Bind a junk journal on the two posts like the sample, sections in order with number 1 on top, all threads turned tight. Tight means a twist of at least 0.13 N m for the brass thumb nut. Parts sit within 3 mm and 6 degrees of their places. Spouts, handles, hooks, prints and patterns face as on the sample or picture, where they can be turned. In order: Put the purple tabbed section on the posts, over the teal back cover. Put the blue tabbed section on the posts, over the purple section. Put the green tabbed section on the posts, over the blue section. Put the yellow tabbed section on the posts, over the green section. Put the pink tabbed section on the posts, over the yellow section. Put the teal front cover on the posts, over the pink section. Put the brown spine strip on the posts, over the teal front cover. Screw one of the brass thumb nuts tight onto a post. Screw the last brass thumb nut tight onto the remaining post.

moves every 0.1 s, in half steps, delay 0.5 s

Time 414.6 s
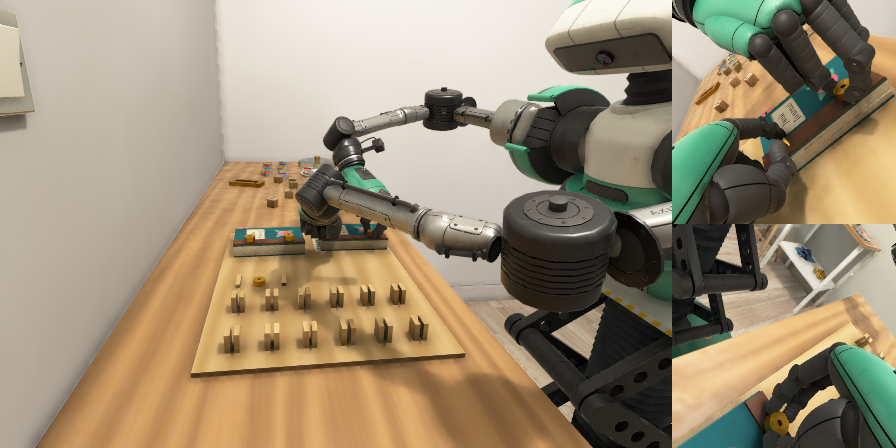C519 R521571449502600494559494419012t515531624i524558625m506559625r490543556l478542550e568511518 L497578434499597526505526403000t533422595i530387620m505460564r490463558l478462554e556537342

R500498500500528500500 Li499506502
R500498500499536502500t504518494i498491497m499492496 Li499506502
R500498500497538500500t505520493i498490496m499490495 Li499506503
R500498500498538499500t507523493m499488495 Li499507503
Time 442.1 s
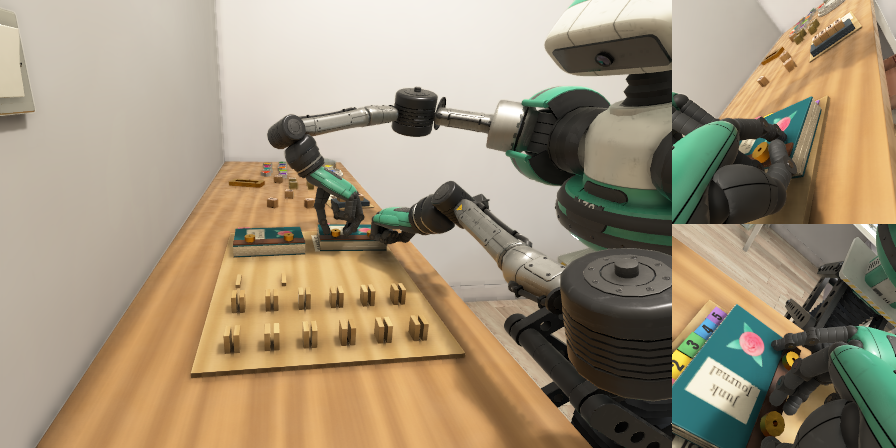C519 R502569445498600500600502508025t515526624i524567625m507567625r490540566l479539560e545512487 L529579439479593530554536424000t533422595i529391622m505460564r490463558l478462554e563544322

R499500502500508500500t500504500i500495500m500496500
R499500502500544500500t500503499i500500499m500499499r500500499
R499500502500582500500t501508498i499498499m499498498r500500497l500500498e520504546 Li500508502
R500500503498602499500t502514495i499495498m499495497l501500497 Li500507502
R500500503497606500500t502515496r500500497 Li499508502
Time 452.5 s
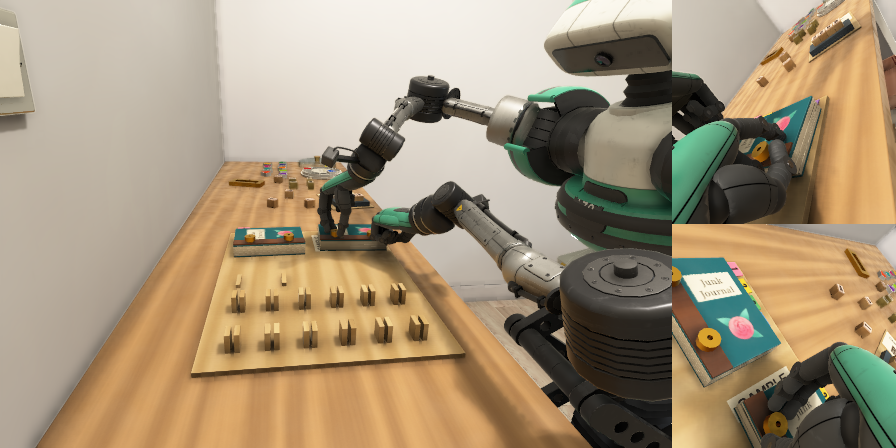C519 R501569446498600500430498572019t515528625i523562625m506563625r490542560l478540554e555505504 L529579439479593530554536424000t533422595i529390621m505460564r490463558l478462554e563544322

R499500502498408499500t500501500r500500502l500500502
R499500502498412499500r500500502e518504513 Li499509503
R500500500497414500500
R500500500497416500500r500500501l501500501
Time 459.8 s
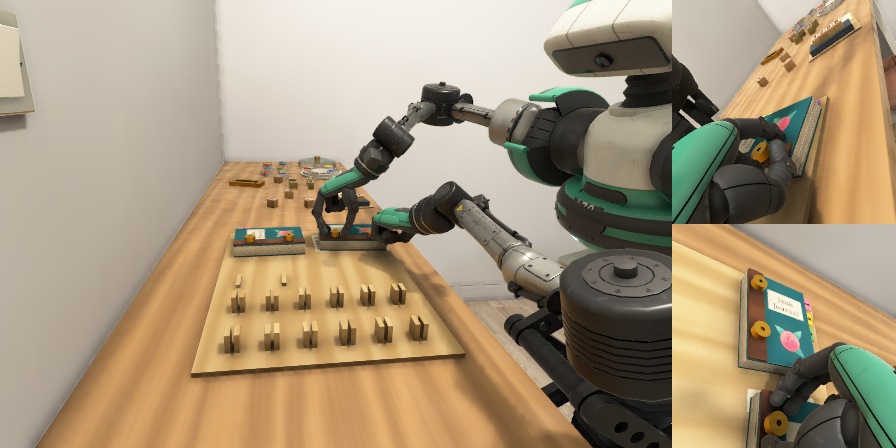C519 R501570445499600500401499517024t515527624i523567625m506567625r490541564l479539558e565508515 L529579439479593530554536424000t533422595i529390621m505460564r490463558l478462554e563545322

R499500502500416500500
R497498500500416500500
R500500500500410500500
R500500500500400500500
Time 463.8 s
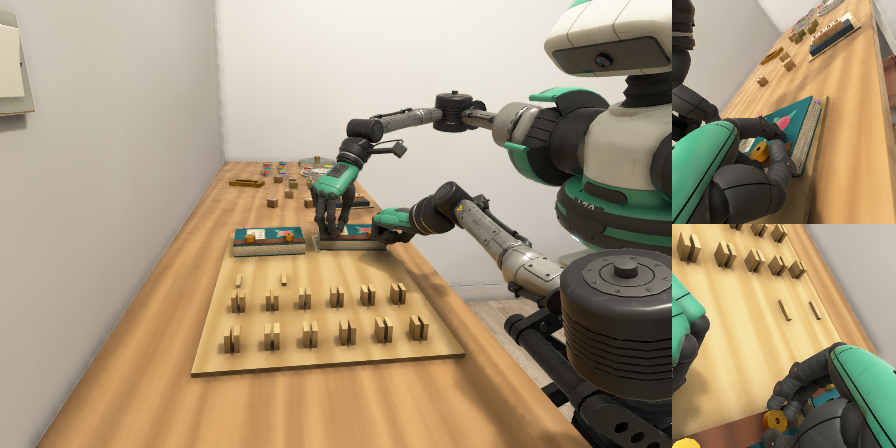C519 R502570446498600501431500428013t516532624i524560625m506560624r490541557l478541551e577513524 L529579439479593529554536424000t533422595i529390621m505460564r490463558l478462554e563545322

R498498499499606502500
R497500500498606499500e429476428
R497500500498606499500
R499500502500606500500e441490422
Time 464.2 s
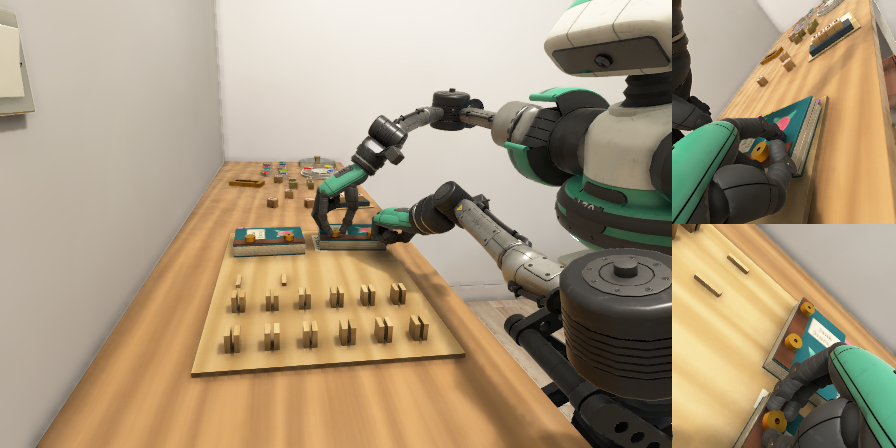C519 R502570446499600501401499488013t516532624i524560625m506560624r490542556l478541551e574512522 L529579439479593529554536424000t533422595i529390621m505460564r490463558l478462554e563545322

R500500500501582498500 Li500509504
R500498500501542498500
hold
Li499508503
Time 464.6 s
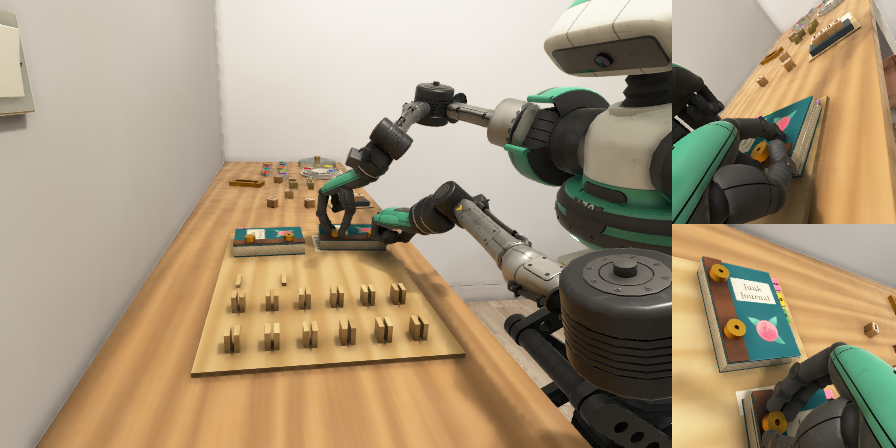C519 R501570446498600499421499562013t516531624i524559625m506560624r490542556l478541551e560508510 L529579439479593529554536424000t533422595i529390621m505460564r490463558l478462554e563544322

hold
Rt501507498i499496499m500498499 Li499508503
Rt500499500i500499500m500499500
R498500499498478499500i500501500m500501500 Li499509502
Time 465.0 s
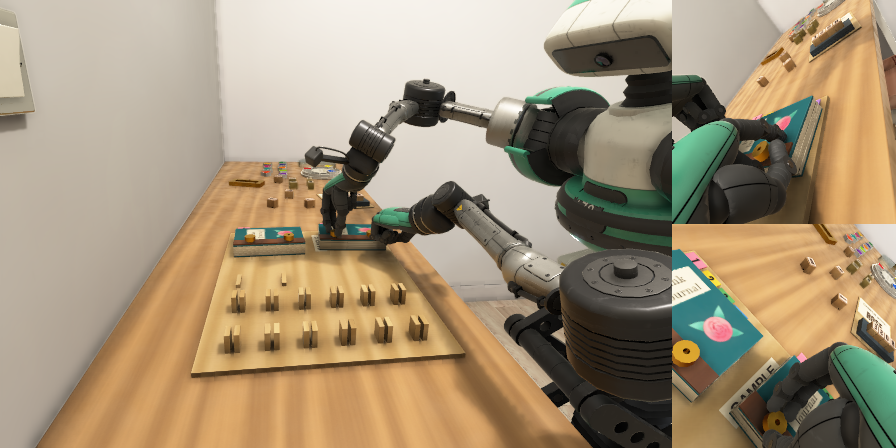C519 R501570446498600500459499591013t515532624i524559625m506560624r490542556l478541551e551508498 L529579439479593530554536424000t533422595i529390622m505460564r490463558l478462554e563544322

R498500499500436500500t500499500i500501500m500502500e530492543 Li499508502
R500500500500404500500t500498500i500502500m500502500 Li499508502
R500500500500394500500t500498500i500503500m500503500 Li499509502
R500500500500394500500t500497500e569518575
R500500500502394501500t500499500i500503500m500503500r500499502l500499502
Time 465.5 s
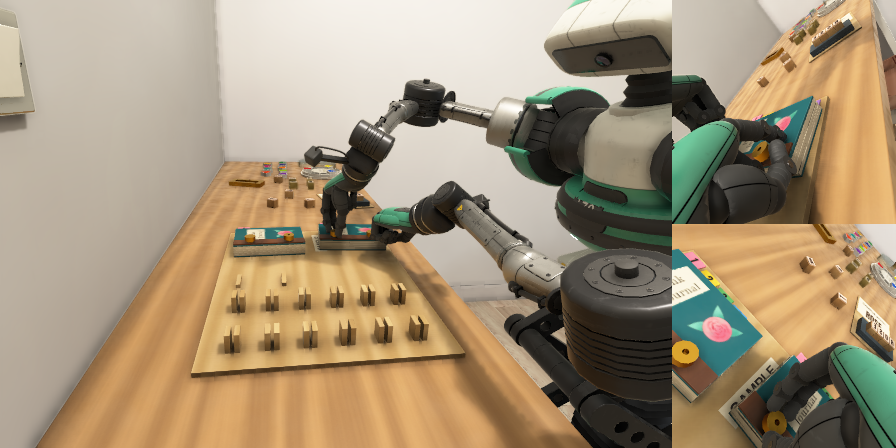C519 R501570446498600500459499591015t515531624i524560625m506560625r490542556l478541551e551507498 L529579439479593530554536424000t533422595i529390622m505460564r490463558l478462554e563544322

R502500501500396500500i500503500r500498506l501498505 Li500510503
R502500501500400500500l500499504e562518547
R500500503499404502500
R499500502497410500500m500501500r500500502l500500502 Li499510503
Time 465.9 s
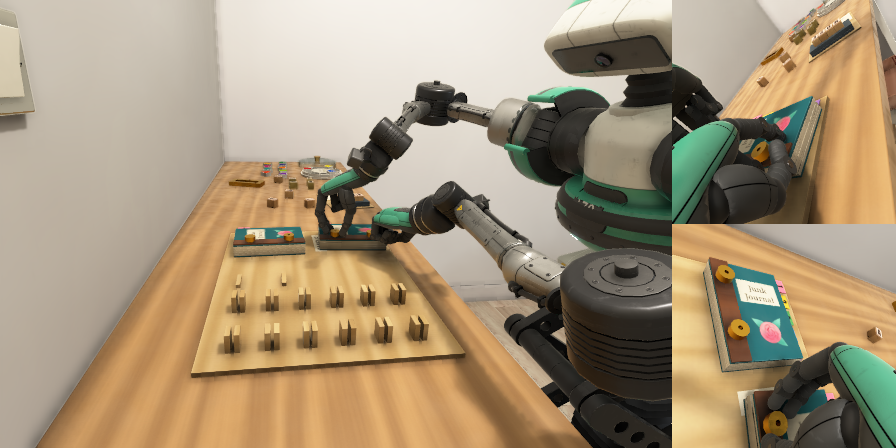C519 R501570446499600500409499542020t515528624i524563625m506564625r490542556l478541551e560508510 L529579439479593530554536424000t533422595i528390621m505460564r490463558l478462554e563545322

R499502502498414499500r500500502
R497500500500416500500r500500502
R499500502500416500500r500500502l501500502
R500500500498412499500r500500502e466498479
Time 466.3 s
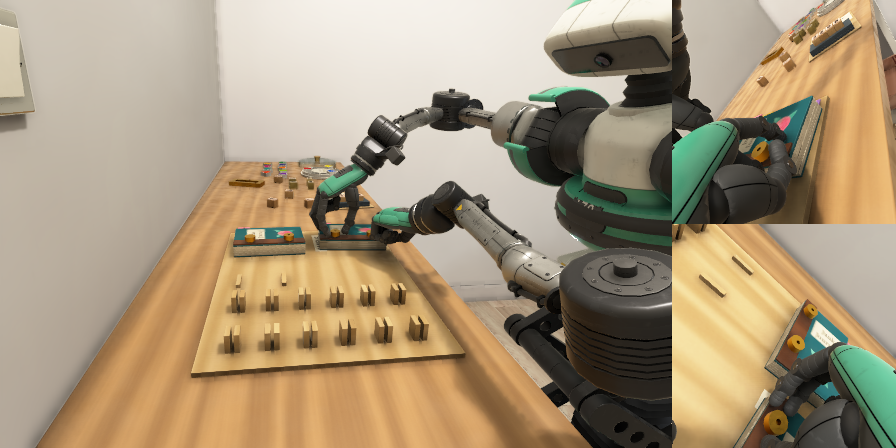C519 R502570446498600502406499467024t515527624i524566625m506566625r490540562l478540555e574512522 L529579439479593529554536424000t533422595i529390621m505460564r490463558l478462554e563544322

R500500500500404500500r500500502
R498498499500396500500l500500501 Li499511504
R501500498501394498500
R500500500500394500500e428502433 Li499510504
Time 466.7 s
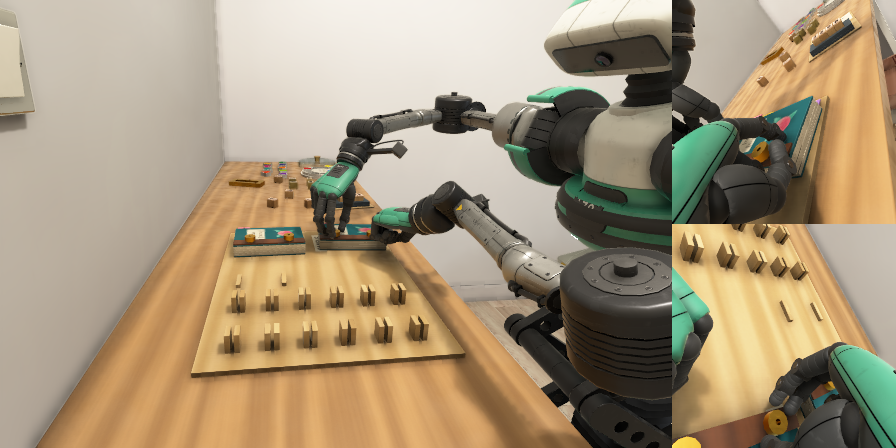C519 R502570446498600501444500417024t515527624i524566625m506567625r490540564l478540557e577514524 L529579439479593529554536424000t533422595i529390621m505460564r490463558l478462554e563544322

R500500500500394500500 Li499510503
R500502500503394500500e436496419
R500502500503394500500
R500500500503392500500 Li499509503
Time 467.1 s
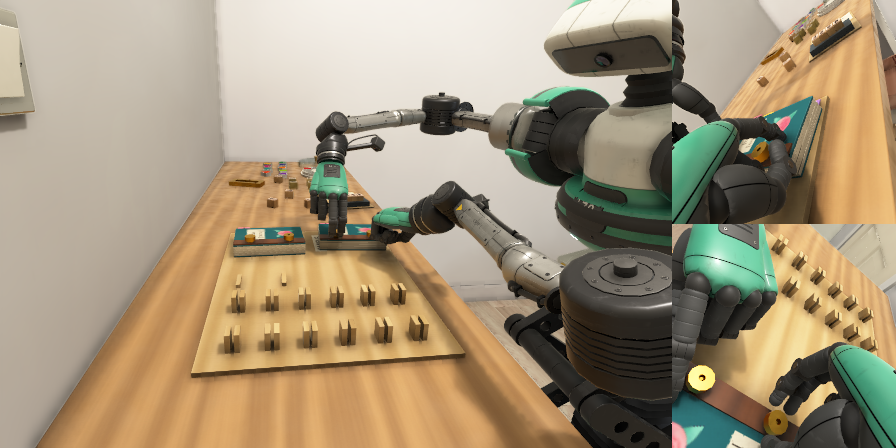C519 R502570446498600500514501401024t515527624i524566625m506567625r490540566l479540559e567515517 L529579439479593529554536424000t533422595i529390621m505460564r490463558l478462554e563544322

R502502501503392500500e465492431
R499500502504410501500
R499498502504452501500
hold
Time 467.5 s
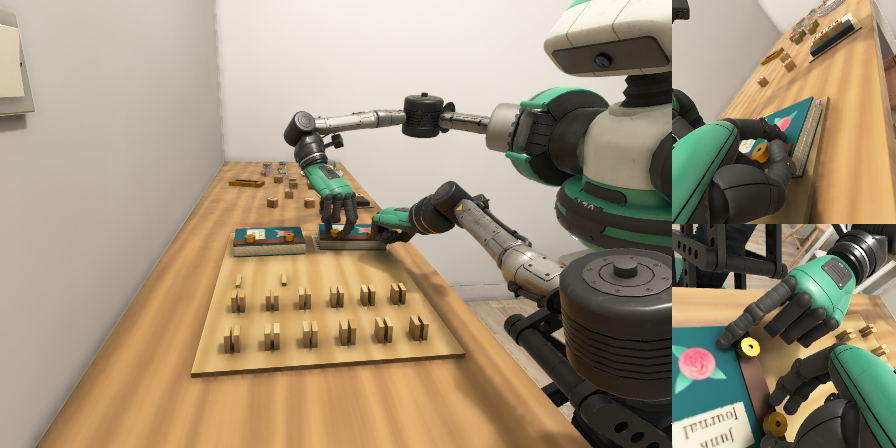C519 R502570446498600499580501440024t515527624i524566625m506567625r490540566l479540559e553515502 L529579439479593530554536424000t533422595i529391622m505460564r490463558l478462554e563545322

Li499510503
hold
Li499509502
Rt500501500i500499500m500499500
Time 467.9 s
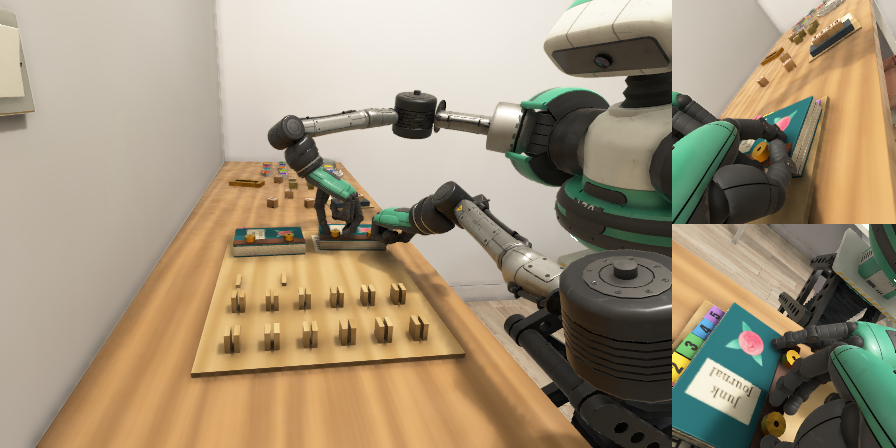C519 R502570446498600499600502501024t515527624i524566625m506567625r490540566l479540559e545514489 L529579439479593530554536424000t533422595i529390622m505460564r490463558l478462554e563545322

Rt500504500i500495500m500496500
hold
Rt500499500i500496500m500496500 Li499510503
R500500500500502500500t500503499i499500500m500501500
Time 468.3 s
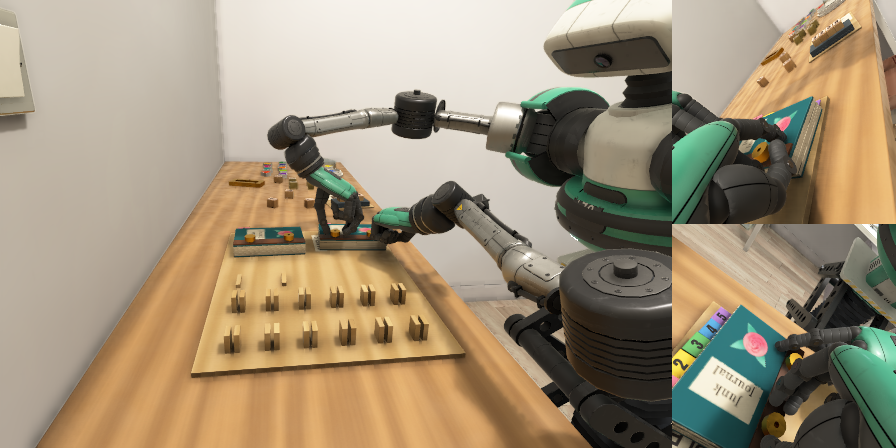C519 R502570446498600500600502507024t515527624i524566625m506567625r490540566l479540559e545514488 L529579439479593530554536424000t533422595i529391622m505460564r490463558l478462554e563545322

R500502500500534500500t500509498i499498499m500499499r500500498l500500499
R498502499499578502500t501515496i499495498m500496498r500500497l501500497e517508541
R499500502497602500500t502516495i499494498m500494498r500500497
R500500503498606499500t502515496i499492498m500494499r500500497l501501497e541500571
R502500501498606499500r500500497
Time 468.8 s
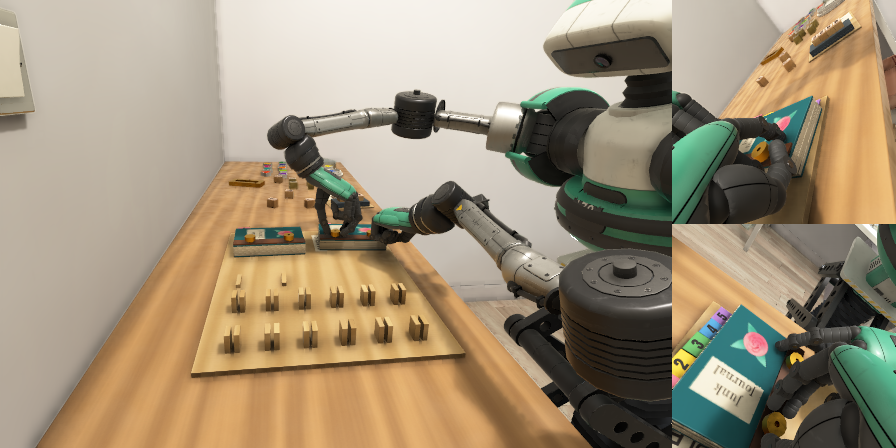C519 R502570446498600500600502507019t515528624i524562625m506563625r490540566l479540559e545514488 L529579439479593529554536424000t533422595i529390621m505460564r490463558l478462554e563545322

R500498500497606500500t503514496m499495498r500500497l500500498
R500500500497608500500r500500497l500500498e569498580 Li499510504
R500500500497608500500l500500498
R500500500497606500500r500501497l500501498 Li499509503
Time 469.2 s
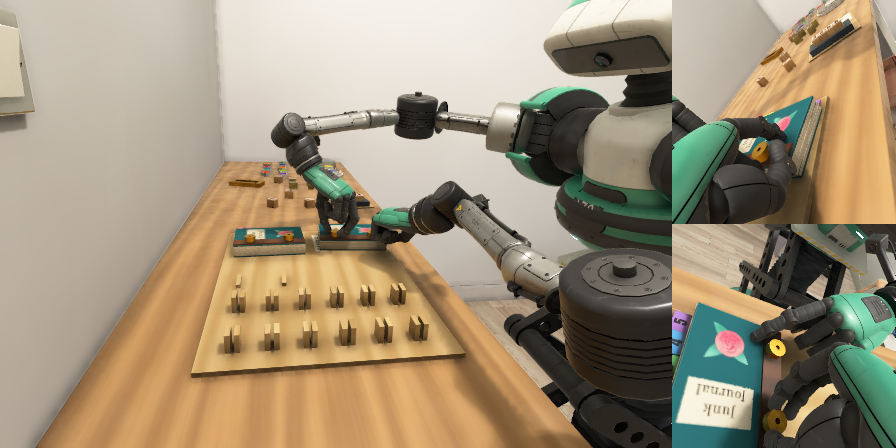C519 R501570446497600500595503470014t514532624i523561625m506561624r490540564l479540557e548515495 L529579439479593530554536424000t533422595i529391621m505460564r490463558l478462554e563544322

R499500502497606500500
R499498502497600500500e557494541 Li500509503
R500498500499590502500i498492497r500501499l500501499
R500500500499586502500 Li500509503
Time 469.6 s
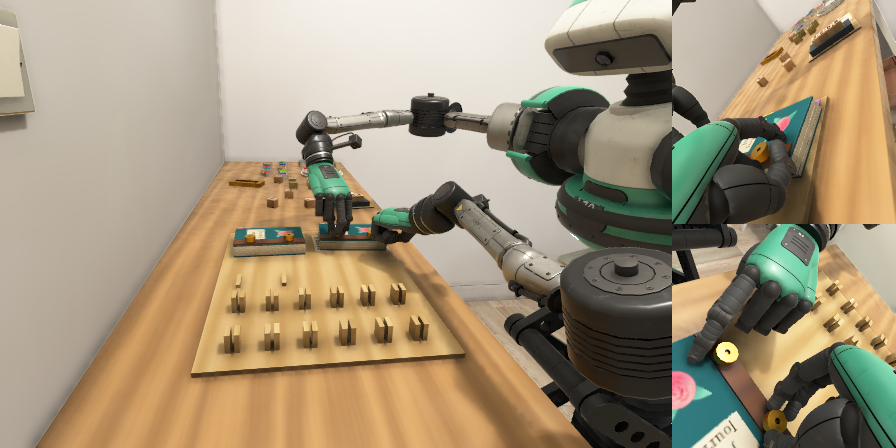C519 R501570446498600501537502407013t514532624i524561625m506560624r490540560l479540554e560515511 L529579439479593530554536424000t533422595i529391621m505460564r490463558l478462554e563544322

R500498500497586500500
R500498500497586500500r499501499
R497500500500590500500
R497500500500596500500 Li499508502
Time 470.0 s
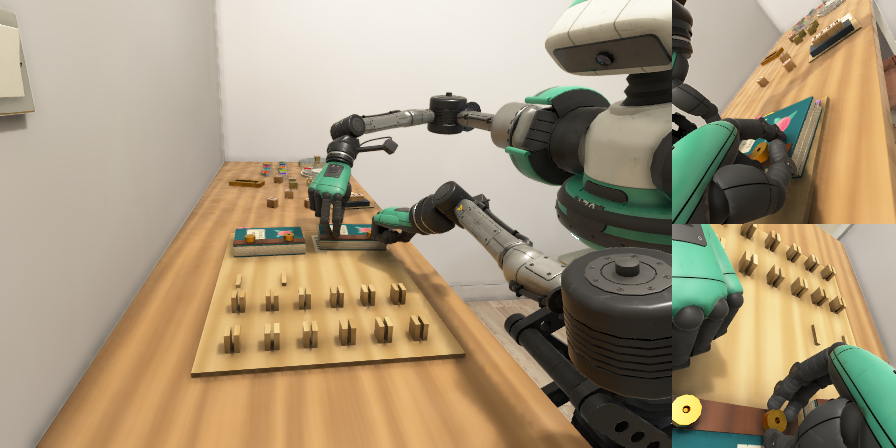C519 R501570446498600501469500405013t515533624i524561625m506560624r490541557l478541552e574514522 L529579439479593530554536424000t533422595i528391622m505460564r490463558l478462554e563545322

R497498500500602500500
R497498500500606500500
R497498500500608500500
R497500500501608498500e423476419
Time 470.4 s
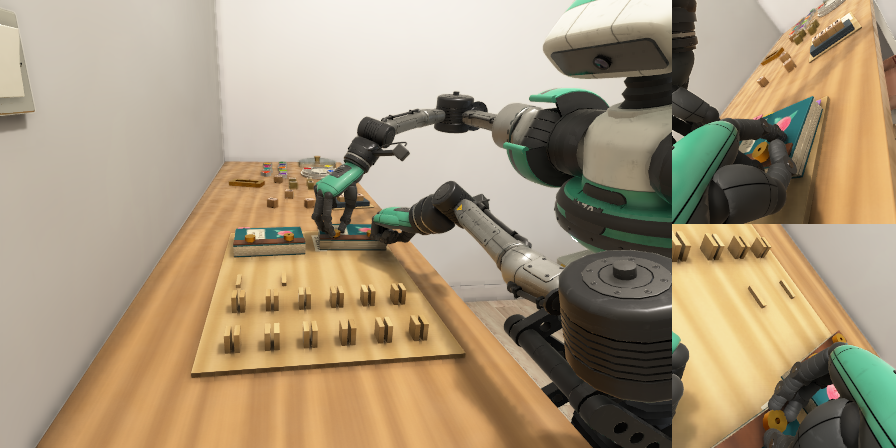C519 R502570446498600500414498449013t515533624i523561625m506561624r490542556l478542551e578514525 L529579439479593530554536424000t533422595i529391622m505460564r490463558l478462554e563545322

R497500500501606498500e431472415
R499498502501606498500
R499500502501576498500
R500500500501534498500
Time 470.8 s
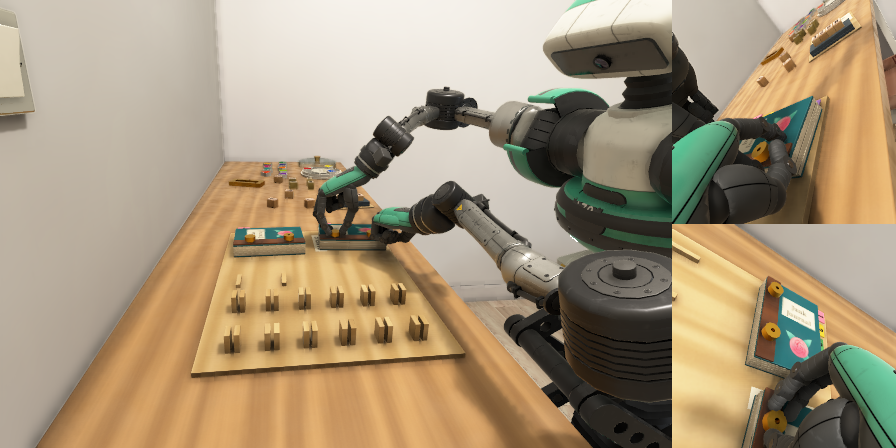C519 R502570446498600499402498520013t515533624i523561625m506560624r490542556l478542551e567511517 L529579439479593529554536424000t533422595i529390621m505460564r490463558l478462554e563545322

R502498501501508498500
hold
Rt502512496r500501500 Li499509503
Rt501506498i500496499m500498499
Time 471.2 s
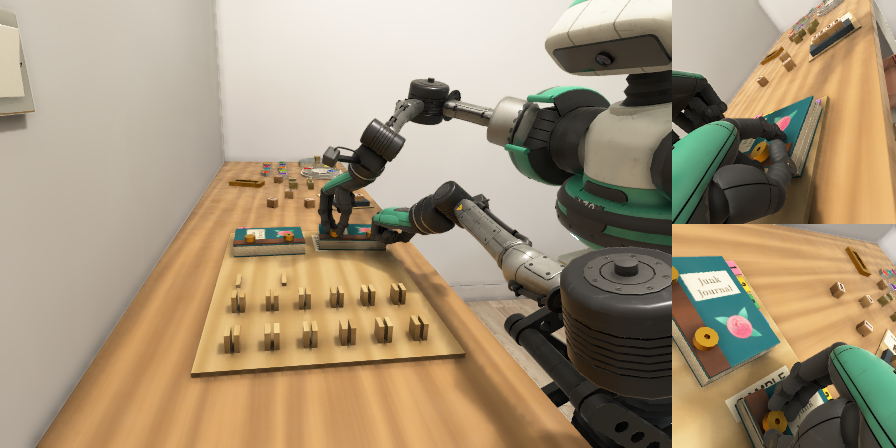C519 R501570446498600499437499578013t515533624i523561625m506560624r490542556l478542551e553507501 L529579439479593529554536424000t533422595i529390621m505460564r490463558l478462554e563544322

R497500500t500499500i500501500m500501500r500499500
Rr500499500
Rt500499500i500502500m500502500
Rt500499500i500503500m500502500
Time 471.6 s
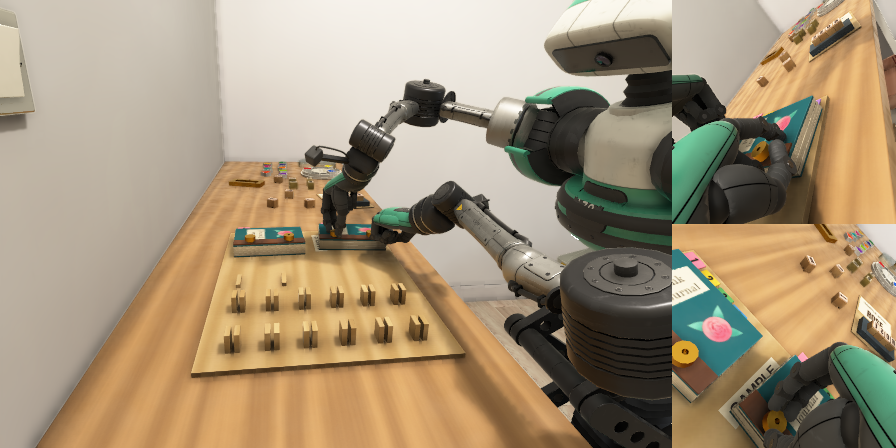C519 R501570446498600500458499591013t515533624i523561625m506560624r490542556l478542551e551508498 L529579439479593529554536424000t533422595i529390621m505460564r490463558l478462554e563544322

R500500500t500498500i500503500m500503500
Rm500502500
R500500500500498500500
R500500500500468500500t501499500i500501500m500501501r500498503l500500503
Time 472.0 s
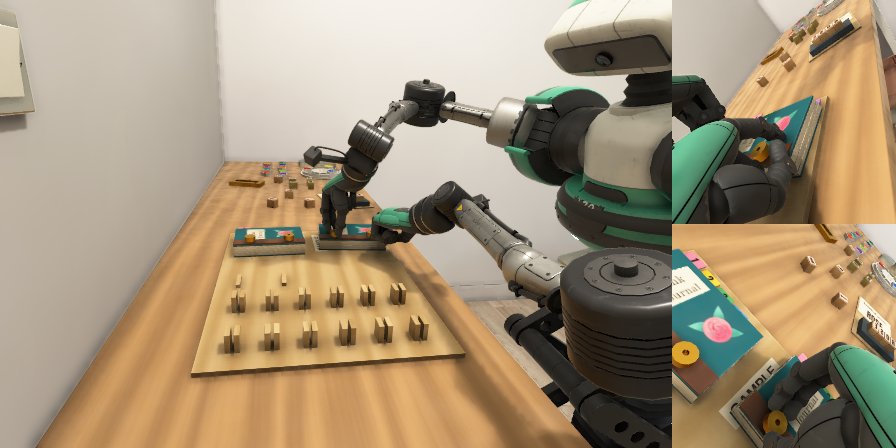C519 R501570446498600500458499591016t514530624i523562625m506562624r490542556l478542551e551508498 L529579439479593529554536424000t533422595i529390621m505460564r490463558l478462554e563544322

R500500500500426500500t501499500m500502501r500499506l501498505e535494549
R500498500500402500500i500501500l501497504
R503498500500396500500m501501500r500500503l501498504 Li499509504
R502500501500394500500r500500502l500499503e571516574
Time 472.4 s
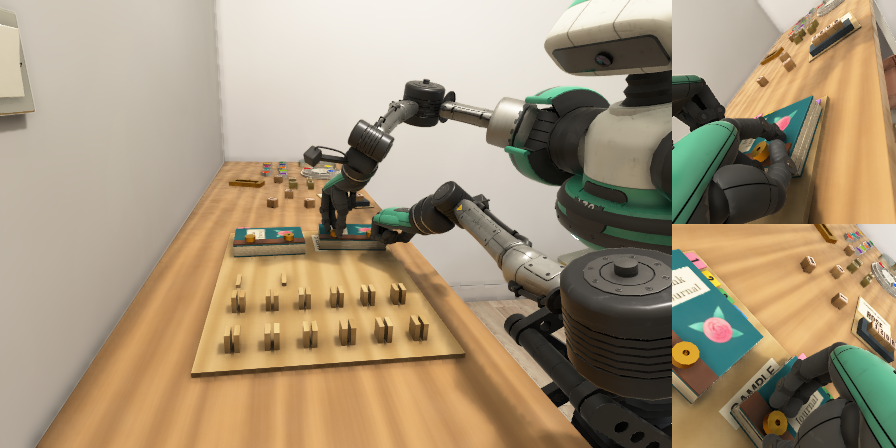C519 R501570446498600500458499591021t514528624i523565625m506564624r490542556l478542551e551508498 L529579439479593529554536424000t533422595i529390621m505460564r490463558l478462554e563544322

R500500500500394500500r500500502
R500500500500396500500r500500502l500500502 Li500510503
R499500502499400502500r500500502 Li500511503
R499500502499406502500r500500502e543512530
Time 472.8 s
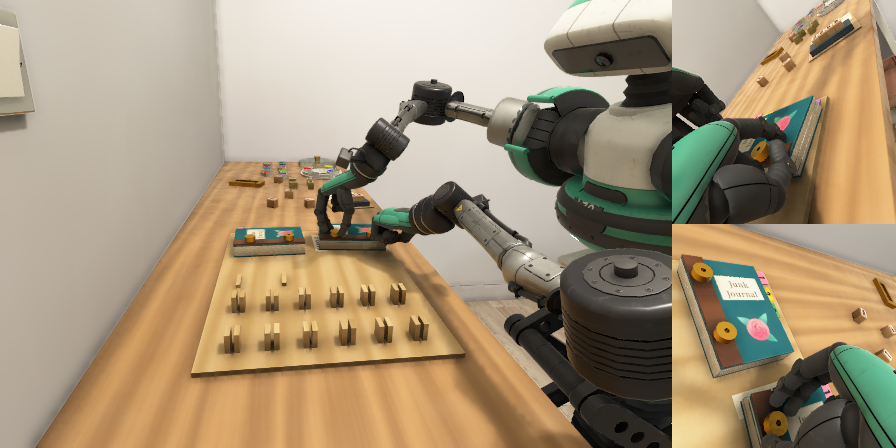C519 R501570446498600500423499563023t515528624i523566625m506566625r490540562l479540556e557507507 L529579439479593530554536424000t533422595i529390621m505460564r490463558l478462554e563545322

R499500502499412502500 Li500509502
R499498502500414500500t500499500 Li500508502
R499498502498416499500
R497498500498416499500
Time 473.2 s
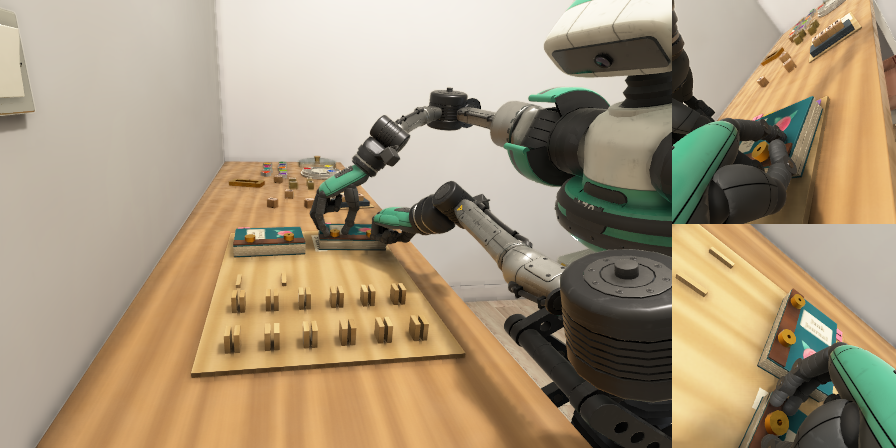C519 R502570446499600501401499490024t515528624i523566625m507566625r490540564l478539559e572512521 L529579439479593530554536424000t533422595i529390622m505460564r490463558l478462554e563545322

R499500502500410500500
R500502500500402500500 Li499508503
R500500500500396500500
R500500500500394500500
